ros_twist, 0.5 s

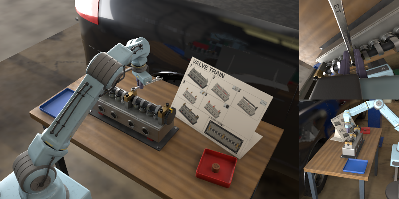R 661 10 191, 3 1 -100, -38 -92 -2, 12. Base. Camera -225 -666 1030, 63 44 -64, 57 -82 0

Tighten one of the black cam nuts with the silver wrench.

twist: {linear: {x: -0.031, y: -0.032, z: 0.000}, angular: {x: 0.01, y: 0.00, z: -0.87}}
gripper: {position: 0.000}
cmd_vel: {linear: {x: 0.000, y: 0.000}, angular: {z: 0.000}}
